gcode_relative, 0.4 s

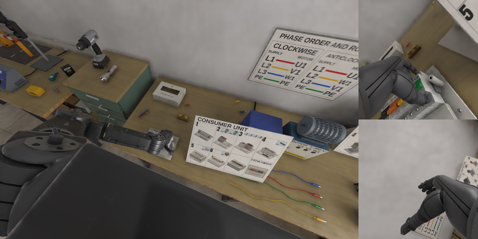R 448 -381 1532, 85 52 8, 53 -84 -15, 81, tips 13 -10 103, 18 89 104, 3 89 105, -11 90 102, -24 88 86. L 369 192 850, 2 3 -100, -100 1 -2, 34, tips 13 -8 105, 13 -71 105, 6 -36 62, -9 -34 55, -18 -33 50. Base. Head 22 58. Camera 116 25 1554, 49 20 -85, 38 -93 0

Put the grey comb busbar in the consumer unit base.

T2 G91 G1 X0.1 Y32.2 Z3.1 A-1.0 B0.5 C0.5 S33.7
